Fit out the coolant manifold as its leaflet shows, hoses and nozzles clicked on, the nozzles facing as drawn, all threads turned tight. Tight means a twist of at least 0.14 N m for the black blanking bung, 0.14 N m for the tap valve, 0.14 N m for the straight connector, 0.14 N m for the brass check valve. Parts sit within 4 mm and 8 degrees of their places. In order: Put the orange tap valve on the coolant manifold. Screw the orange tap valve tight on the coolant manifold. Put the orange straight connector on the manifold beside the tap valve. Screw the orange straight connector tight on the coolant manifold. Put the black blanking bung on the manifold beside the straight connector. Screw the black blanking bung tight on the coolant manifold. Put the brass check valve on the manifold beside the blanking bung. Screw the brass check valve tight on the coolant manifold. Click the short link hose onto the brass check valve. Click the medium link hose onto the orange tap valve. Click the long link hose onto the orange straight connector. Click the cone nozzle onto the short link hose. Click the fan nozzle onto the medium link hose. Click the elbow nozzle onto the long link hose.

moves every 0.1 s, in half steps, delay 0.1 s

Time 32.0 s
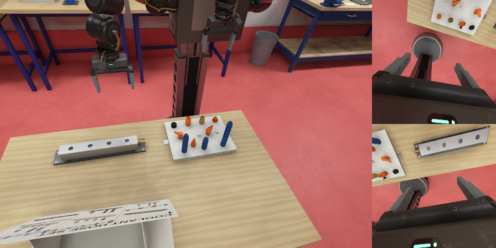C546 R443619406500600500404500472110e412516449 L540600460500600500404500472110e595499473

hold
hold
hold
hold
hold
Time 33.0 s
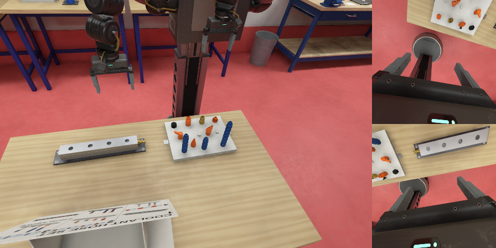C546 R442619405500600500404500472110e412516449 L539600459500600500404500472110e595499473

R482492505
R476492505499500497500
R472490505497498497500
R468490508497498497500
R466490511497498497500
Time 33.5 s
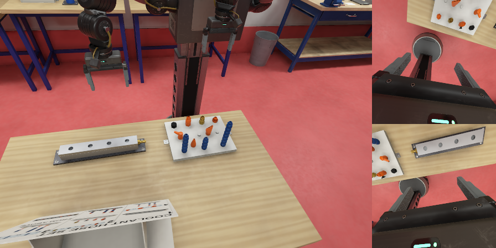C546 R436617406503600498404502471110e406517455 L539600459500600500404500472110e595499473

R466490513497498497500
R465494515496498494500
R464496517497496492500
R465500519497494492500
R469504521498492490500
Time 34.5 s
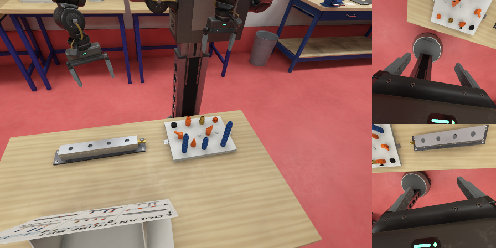C546 R422619416520598494411516458110e387532476 L539600460500600500404500472110e595499473

R514528517496478480500e470566522
R524528515496474480500e475570513
R532528512496470480500e479576504
R543528506493468481500e485576493
R552528502491464481500e491574485
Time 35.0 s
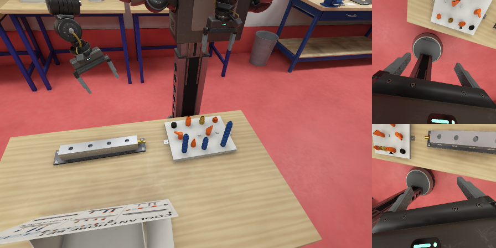C546 R429626419538592496426528438110e381550479 L539600460500600500404500472110e595499473

R560524499491460481500e496572474
R565518497489458482500e503566469
R571510493488456483500e508560458
R572506491485454484500
R577502489484450486500e521546444
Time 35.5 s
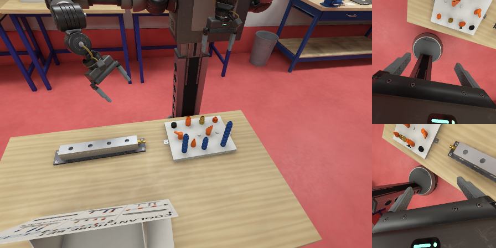C546 R443630418551586503455530416110e381563473 L539600460500600500404500472110e595499473

R578500487482448487500e528534438 Le498498495
R582498484478442490500e533522432
R581500486475438491500e538512430
R580498488472436494500e542504427
R576496488471434496500e548492427
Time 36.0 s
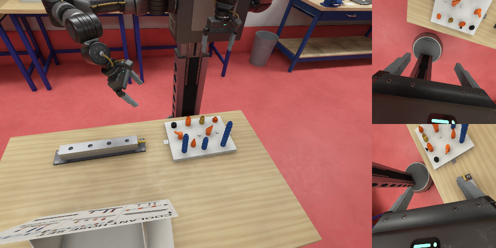C546 R465630414554583515510512401110e391571453 L539600459500600500404500472110e595499473

R569494487470434498500e550478428
R559492487469436501500e550466437
R548490486470438504500e551460442
R539484487471440507500e548452447
R528484486473444507500e550444457
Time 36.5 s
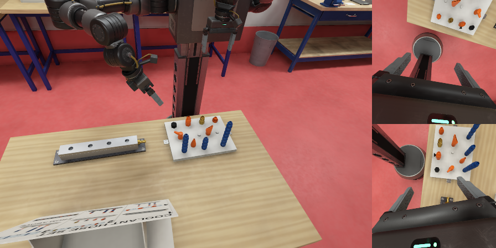C546 R478629411543588520557491419110e401565439 L539600459500600500404500472110e595499473

R520482485474446510500e542440464
R510478483475450513500e544434471
R504476482476454513500e543434478
R496474479478456514500e541436483
R492474479480460515500e535438490
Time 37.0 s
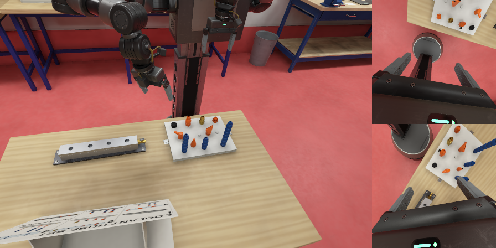C546 R481624407526595516588484455110e412550431 L540600459500600500404500472110e595499473

R488474479482464516500e536436494
R484474482484468515500e530440501
R482472481485472513500e527446503
R481474483487476514500e524450506
R483474484488480512500e524454506
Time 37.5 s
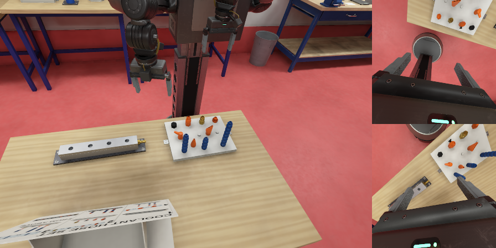C546 R477616401509599506599492486110e421532430 L540600459500600500404500472110e595499473

R484478486491482511500e519462506
R485480489491486509500e515470507
R488484492494490508500e513476506
R492488494495492506500e509482504
R495492496e507488503
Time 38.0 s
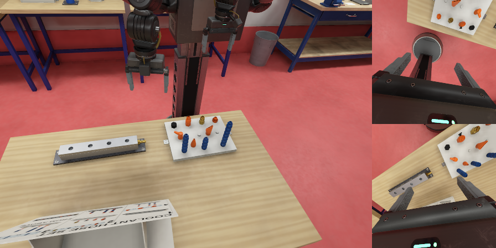C546 R474612398501600500600499498110e425525432 L540600460500600500404500472110e595499473

R496496498499498502500
hold
R500500500
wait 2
R500500500500500500460 L523500497500494500500
R504502502500498500460 L550500492500486500500
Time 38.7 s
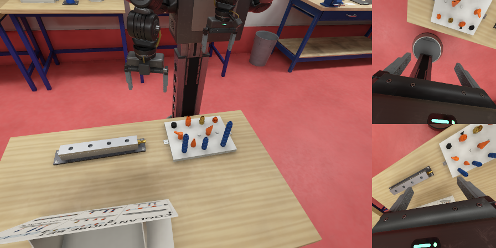C546 R473611398500600500600500499110e425524432 L540600459500600500404500472110e596499473

R517516510500492500460 L583500487500478500500
R536532518500482500460 L601500484500472500500
R555554529500472500461 L613500483500470500500e595500519
R568568535500464500500e543534458 L615500484500468500500e594500525
R573578542500460500500e554548450 L617500483500468500500e596504530
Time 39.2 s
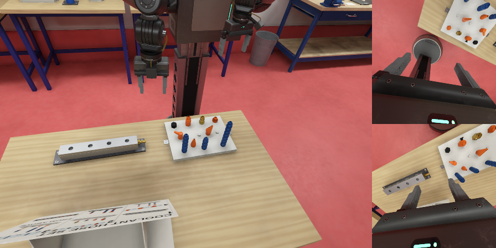C546 R481619402500600500599500513056e431528426 L562600456500600500412500452110e618499476

R575578543500460500500 L616500482500468500500e593508531
R577580544500458500500 L616500482501468498500e589512536
R578578542500458500500 L616500482501468498500e582514537
R577578544501458498500 L610500484500470500500e575514538
R575576543499460497500 L601498484500472500500
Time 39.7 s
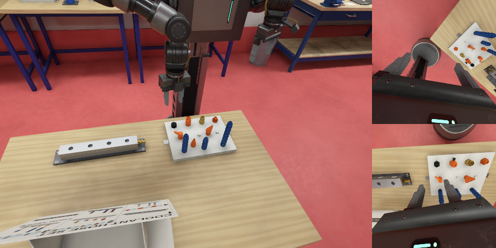C546 R500639412499600500588501548048e451540414 L591600451499600500429500430110e640502485

R570578540499462497500 L578498487501478498500
R561576534501466498500 L554500492499484497500
R538564522500478500500 L527500494
R517548510500490500500
R505528504
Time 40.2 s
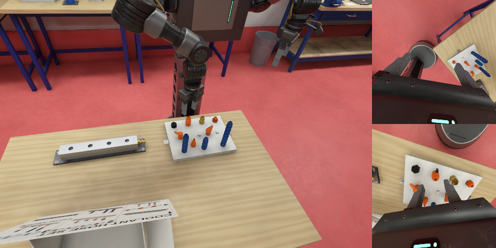C546 R515657420499600500572500570048e467553409 L606600448499600500440500420110e648504489

L497498501
hold
hold
hold
hold
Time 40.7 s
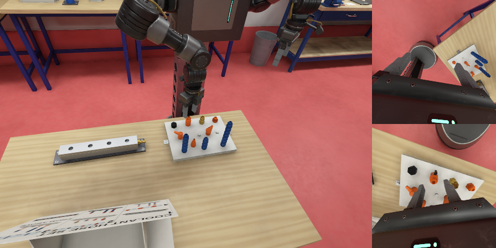C546 R515660421500600500572500570048e467554409 L606600448500600500440500420110e648504489

R498518499
R496538498500502500500
R497554501
R500554500
R500548500e499552497
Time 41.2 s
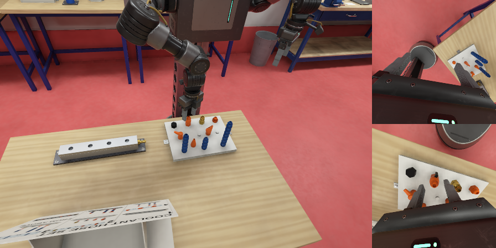C546 R515666420500600500572500569048e468560408 L606600448500600500440500420110e648504489

R500534500e492542499
R499518502e491530500
Re494510499
hold
R500498500498500499460
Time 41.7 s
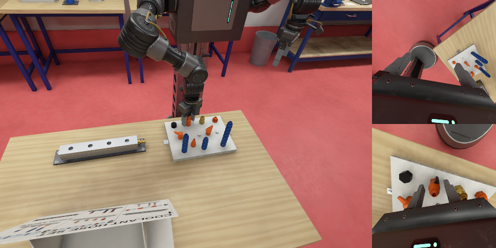C546 R515674421500600500572500569048e467568408 L606600448500600500440500420110e648504489

R500500500500500500460
R500500500500500500460
hold
R500500500500500500466
hold
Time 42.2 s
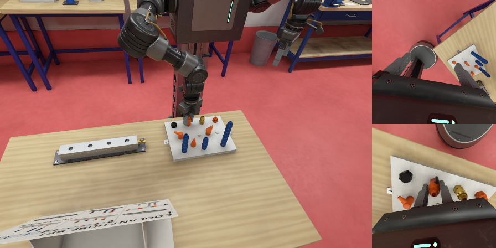C546 R515673420500600500572500569026e467568408 L606600448500600500440500420110e648504489

hold
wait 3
R500474500
R498448499
R488424492
R470420484
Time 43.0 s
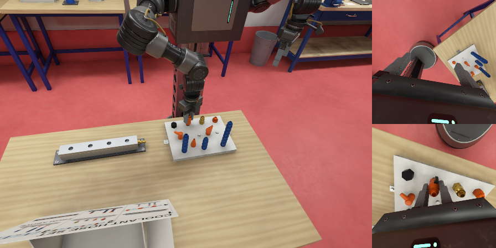C546 R515667420500600500572500569025e465562408 L606600448500600500440500420110e648504489

R442434467e431442513
R415460455e410460519
R399480446
R393488441
R394488439e395508534
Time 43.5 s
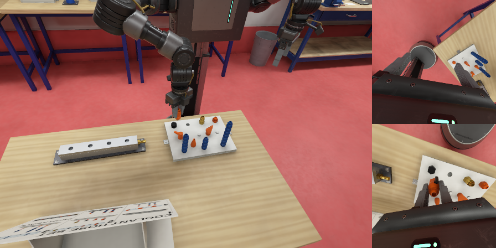C546 R497655410500600500572500569025e442553414 L606600448500600500440500420110e648504489

R397488442e400514536
R397488442e413508537
R395488441e428494538
R395490441
R397488442
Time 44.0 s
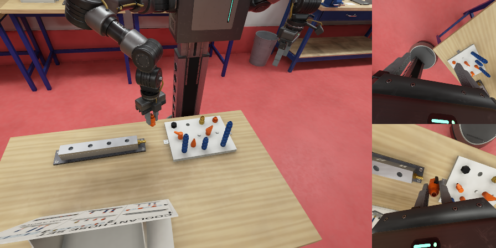C546 R470652396500600500572499569025e422554423 L606600448500600500440500420110e648505489

R405492448
R419500455
R450516471
R474528484e493524501
R492522494e493524501
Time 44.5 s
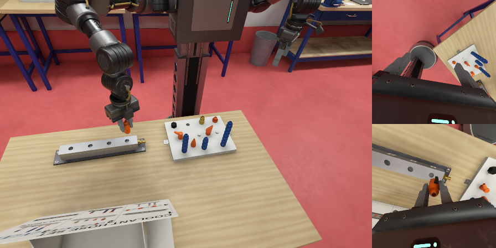C546 R450653385500600501572499569025e416556427 L606600448500600500440500420110e648504489

Re495512502
R500500500
hold
hold
R502516501
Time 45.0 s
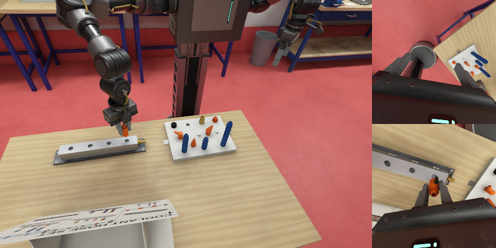C546 R450655385500600500572500569025e415558427 L606600448500600500440500420110e648505489

R502532501
R499542502
R500536500
R501528503
R502520501
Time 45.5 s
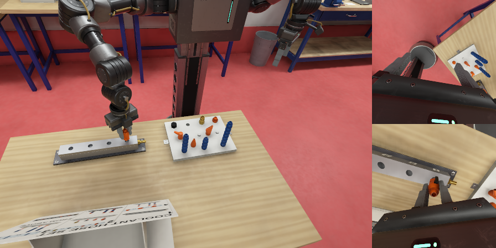C546 R450663385500600500572500569025e417563425 L606600448500600500440500420110e648505489

hold
hold
hold
hold
R500504500500542500500
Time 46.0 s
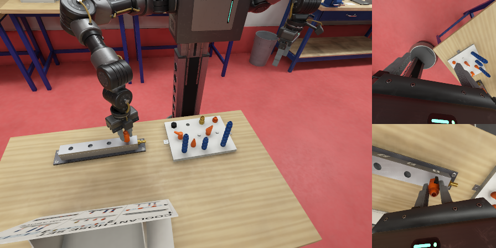C546 R450664385500600500572500569025e417563425 L606600448500600500440500420110e648505489

R500504500500586500500
R500504500498612499500
R500504500498616499500e493512506
R500504500500616500500
R500504500500616500500
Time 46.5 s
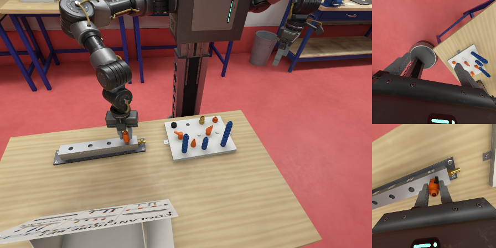C546 R450664385500600500599500490025e416566426 L606600448500600500440500420110e648504489

R500504500500616500500
R500502500500616500500
R500502500500616500500e497510503
R500502500500614500500
R500502500500614500500
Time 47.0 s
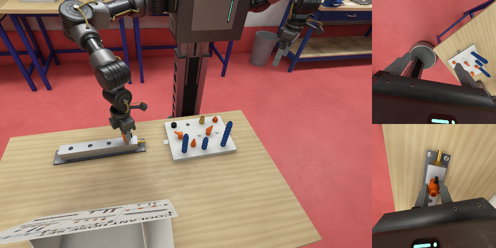C546 R450664385500600500546500411025e415569427 L606600448500600500440500420110e648504489

R500502500500616500500
R500502500500616500500
R500502500500616500500e500506500
R500502500500616500500
R500502500500616500500
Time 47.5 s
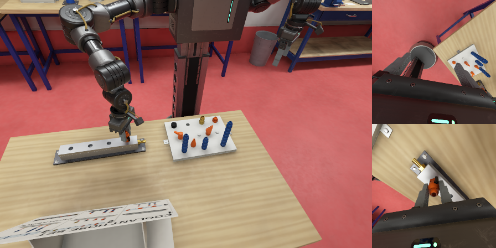C546 R450664385500600500451500413025e414572427 L606600448500600500440500420110e648504489

R500502500500616500500
R500502500500614500500
R500502500500612500500e500502500
R500502500500614500500e500494500
R500502500500616500500
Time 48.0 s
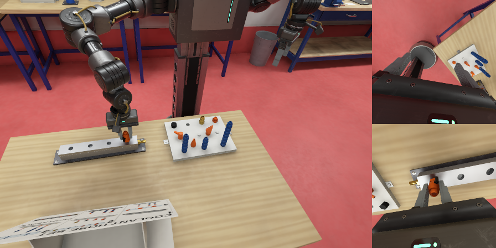C546 R450664385500600500400500493025e414574428 L606600448500600500440500420110e648504489

R500502500500606500500
R500502500500570500500
hold
hold
hold
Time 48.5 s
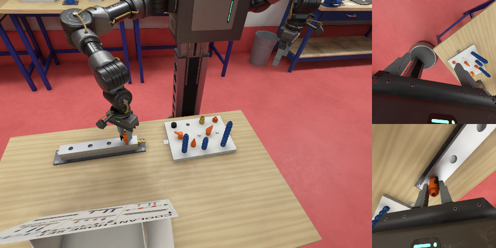C546 R450664385500600500410500543025e414575428 L606600448500600500440500420110e648504489

R500502500500500500533
hold
hold
hold
hold
hold
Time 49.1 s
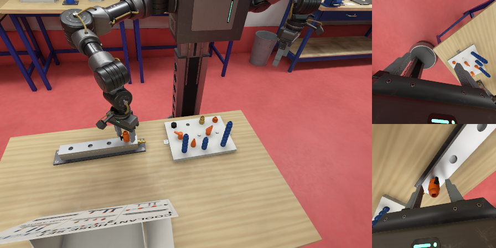C546 R450665385500600500410500543058e414575428 L606600448500600500440500420110e648504489

R500498500500474500500
R500498500500432500500e501486498
R500498500500396500500
R500498500500382500500
R502498501500380500500
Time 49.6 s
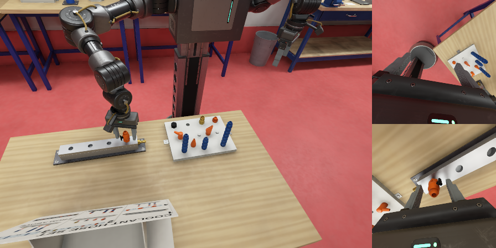C546 R450664385500600500401500484058e414573428 L606600448500600500440500420110e648504489

R499500502500380500500
R499500502500382500500e505482494
R500500500500382500500
R501498498500382500500
R500500500500380500500
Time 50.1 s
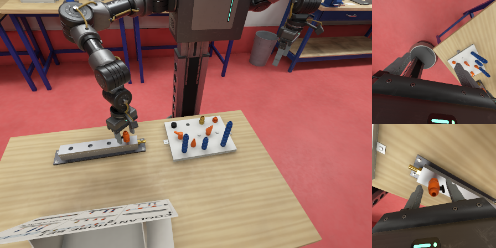C546 R450664385500600500453500412058e414570427 L606600448500600500440500420110e648504489

R500500500500382500500
R499500502500380500500
R500498500500380500500e504482495 Le499500502
R500498500500380500500
R502500501500382500500
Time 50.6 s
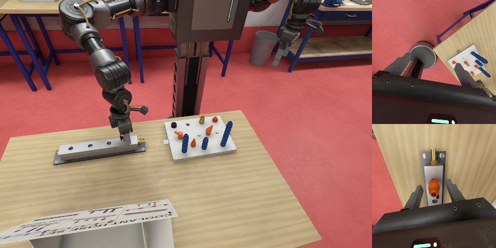C546 R450664385500600500552500415058e415568426 L606600448500600500440500420110e648504489

R502500501500382500500
R500500500498382499500e505482498
R498500499498382499500
R500500500500380500500
R502498501500382500500e500500500
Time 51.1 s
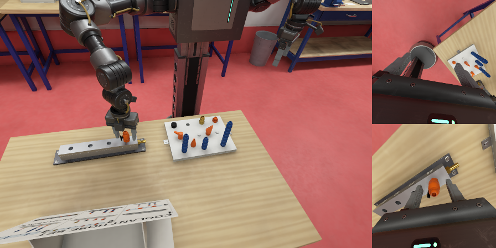C546 R450665385500600500599500511058e417563425 L606600448500600500440500420110e648504489

R500498500500382500500
R497500501500384500500
R500500500500380500500e498498499
R500500500500382500500
R500500500500382500500e497504501
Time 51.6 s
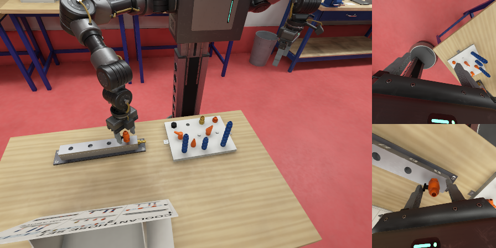C546 R450664385500600500542500591058e417563425 L606600448500600500440500420110e648504489

R500500500500382500500
R499500502500382500500
R500498500500382500500
R500500500500406500460
R500500500500450500460
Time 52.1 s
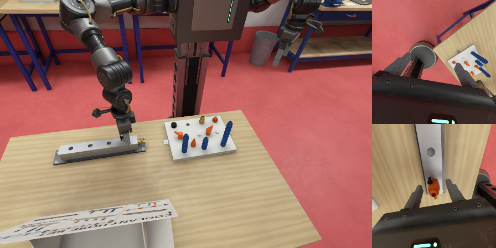C546 R450664385500600500449500586056e417562425 L606600448500600500440500420110e647504489

R502500501500484500460
R500500500500498500460
R500500500500500500473
hold
R500500500500526500500
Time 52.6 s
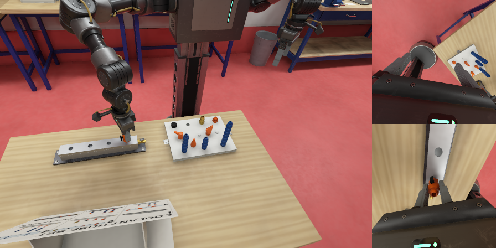C546 R450664385500600500443500582026e418561425 L606600448500600500440500420110e648504489

R500500500500570500500
R500500500500604500500
R500500500500618500500
R500500500500618500500
R500500500500618500500
